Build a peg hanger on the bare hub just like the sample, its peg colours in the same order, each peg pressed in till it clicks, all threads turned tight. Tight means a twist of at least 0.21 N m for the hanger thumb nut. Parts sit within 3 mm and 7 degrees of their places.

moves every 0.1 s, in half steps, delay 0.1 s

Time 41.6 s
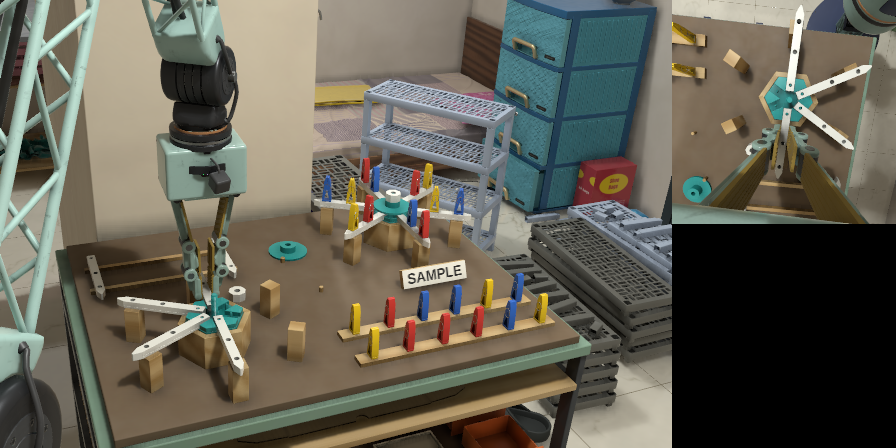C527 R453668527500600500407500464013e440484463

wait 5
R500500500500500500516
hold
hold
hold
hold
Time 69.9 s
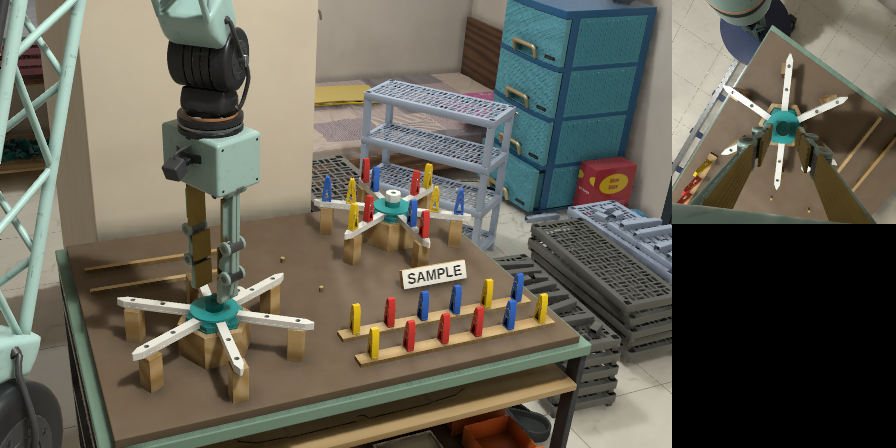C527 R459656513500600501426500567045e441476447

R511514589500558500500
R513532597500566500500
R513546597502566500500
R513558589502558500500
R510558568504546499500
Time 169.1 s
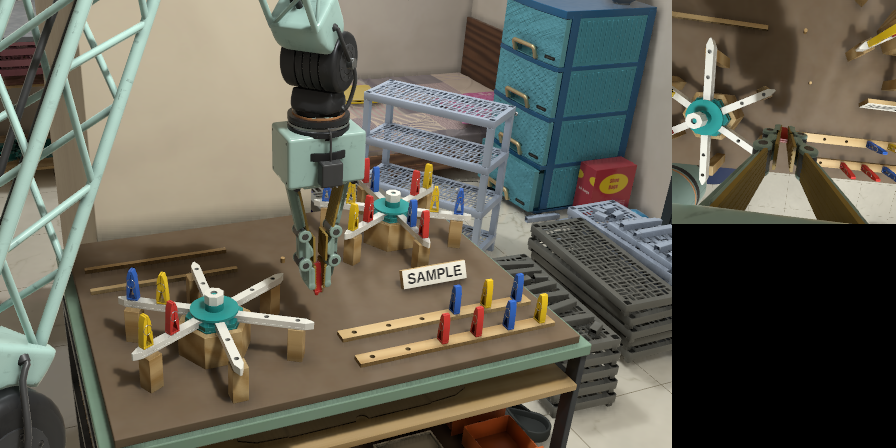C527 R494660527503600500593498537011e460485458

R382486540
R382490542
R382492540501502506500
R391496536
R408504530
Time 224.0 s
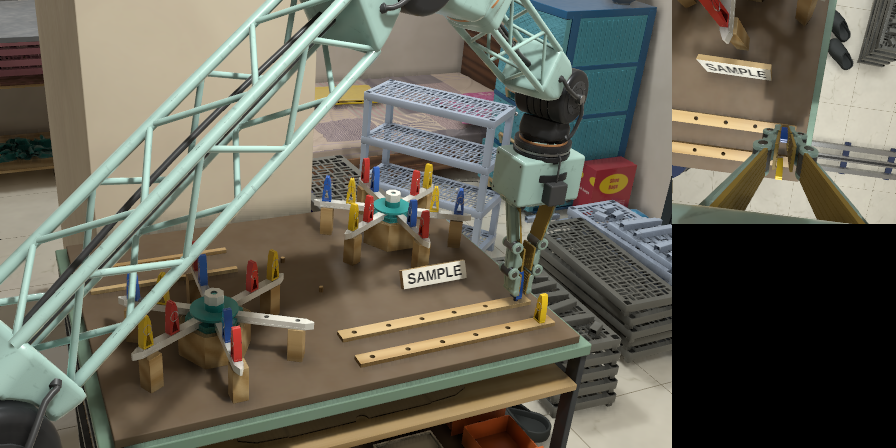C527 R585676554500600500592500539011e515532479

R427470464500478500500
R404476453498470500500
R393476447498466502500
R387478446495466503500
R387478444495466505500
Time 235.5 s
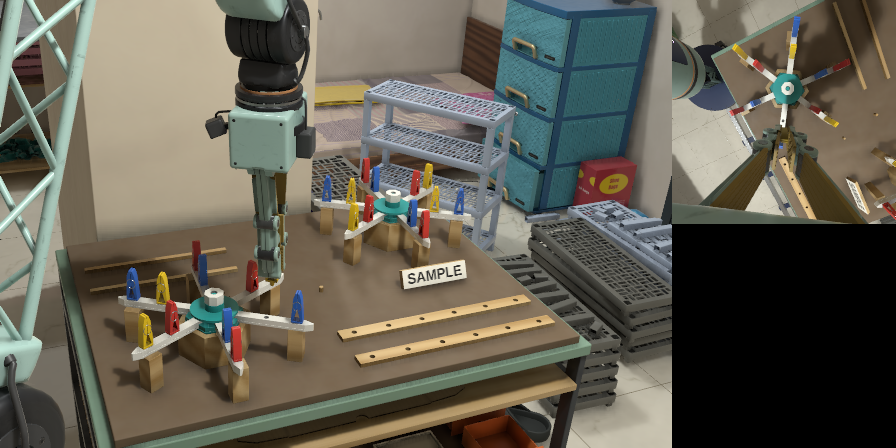C527 R480648508502600500517500599011e448473437

R502558500
R502536500
R500518500502500500500
R500512500
R500504500
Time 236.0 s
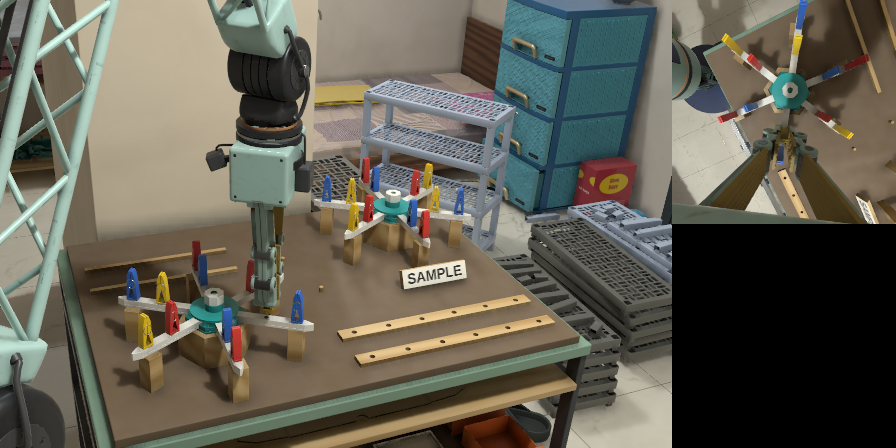C527 R479659508500600499517501599011e452478447

hold
hold
hold
R498504500
R498508500
R498510500500502500500
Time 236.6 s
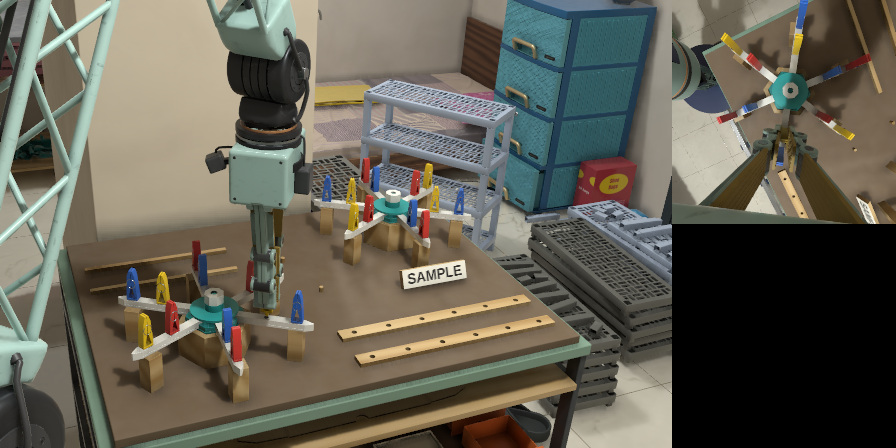C527 R479660508500600500517500599011e452478447

R500510500
R500510500
R500510500
R500510500
R500510500
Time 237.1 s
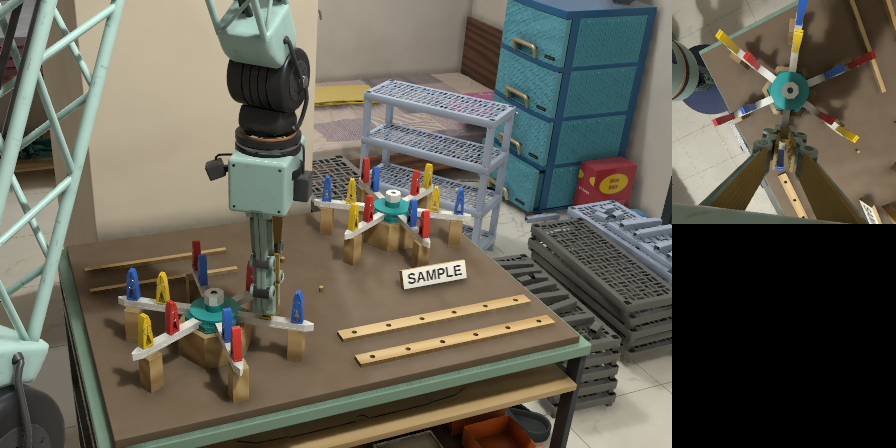C527 R479662508500600500517500598011e453479449

R500512500
hold
R500500500500500500500
hold
hold
hold
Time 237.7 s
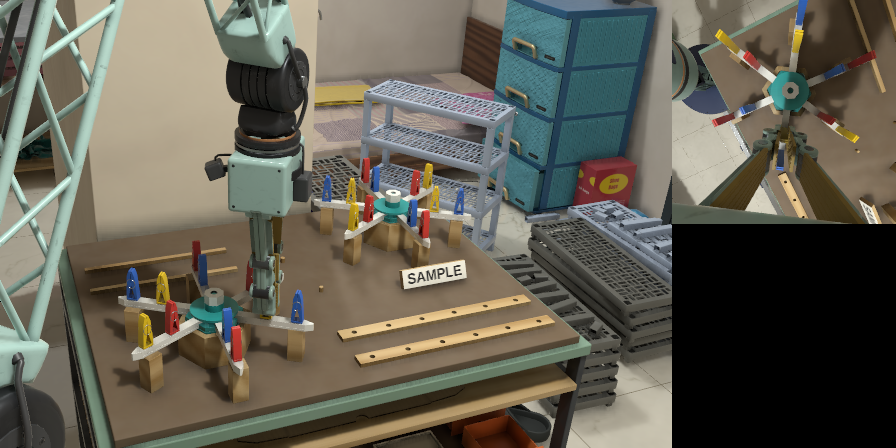C527 R479662508500600500517500598011e453479449

hold
hold
R500500500500500500521
hold
hold
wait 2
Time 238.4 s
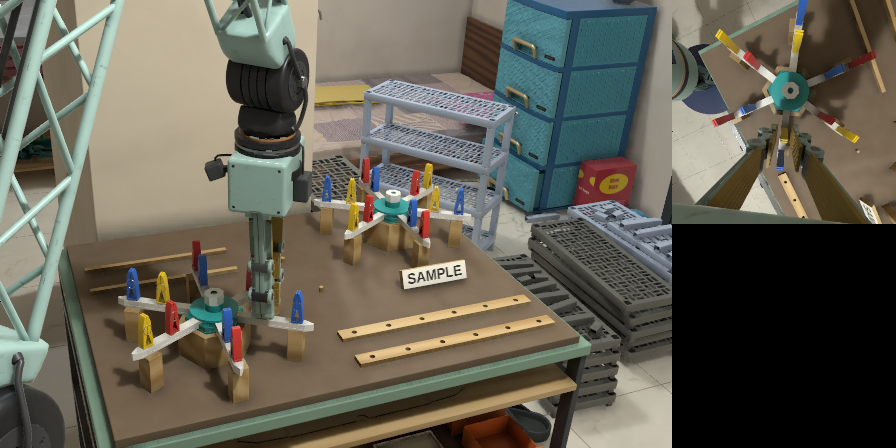C527 R479662508500600500517500598031e453479449

hold
R500494500
R500478500
R500454500
R500428500
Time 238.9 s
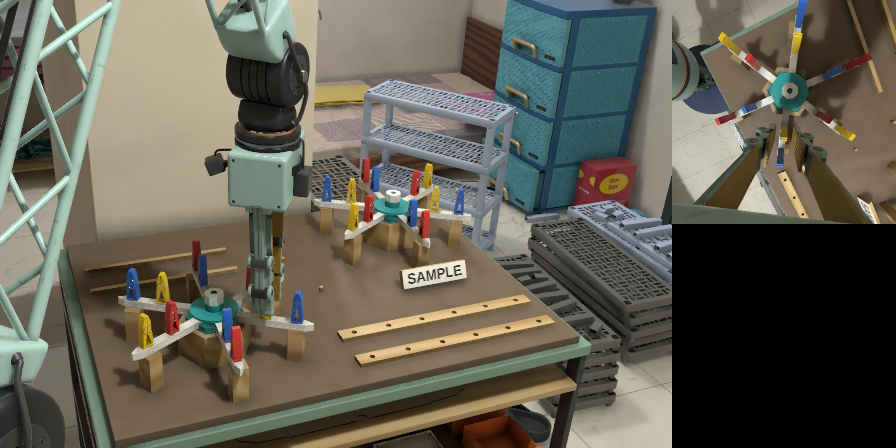C527 R479659508500600500517500598032e453478447

R490414500500500500540
R469408505500500500540
R442416511498500500540
R419432516498500502540
R406446518498500502538
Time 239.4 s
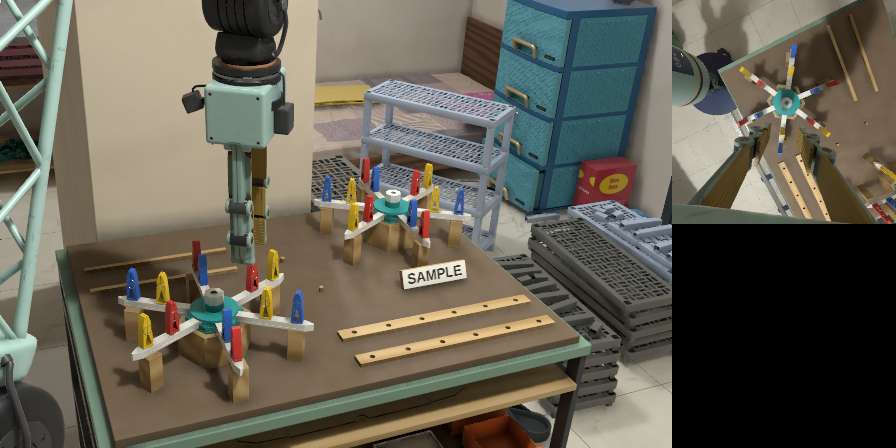C527 R470636510501600501518499598060e442470431

R400454517
R404458516
R421466514
R440474511
R460484508
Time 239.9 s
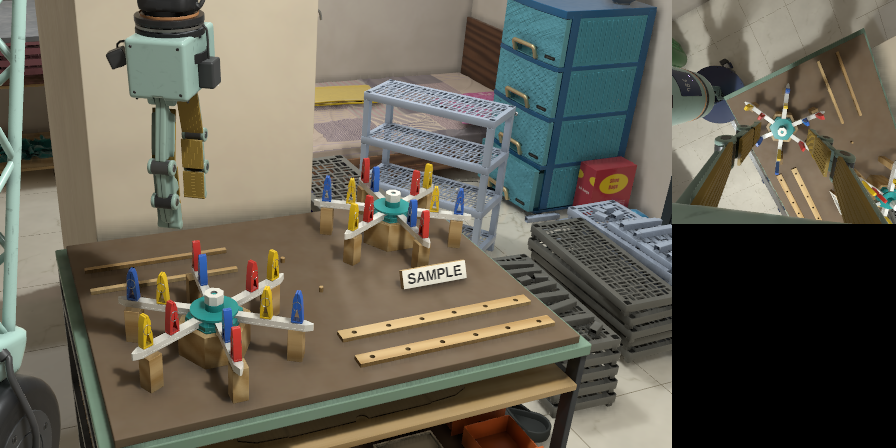C527 R447625513503600500518499598090e430466423

R477492505
R488496502
R492498501
R496500501
hold
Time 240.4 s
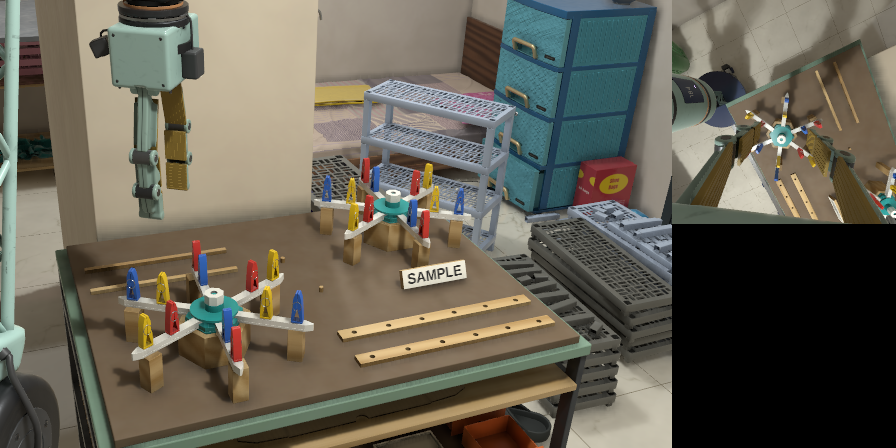C527 R442623514501600500518500598090e429466422

hold
hold
hold
hold
hold
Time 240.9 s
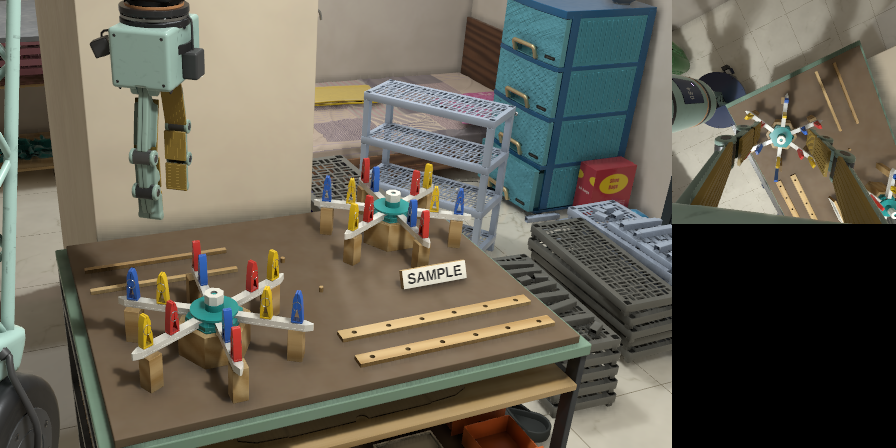C527 R442623514500600500518500598090e429466422

hold
hold
hold
hold
hold
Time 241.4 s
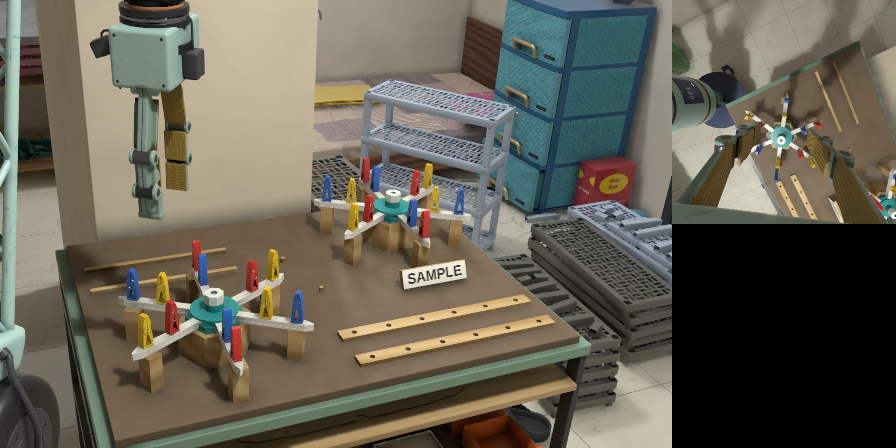C527 R442623514500600500518500598090e429466422

done
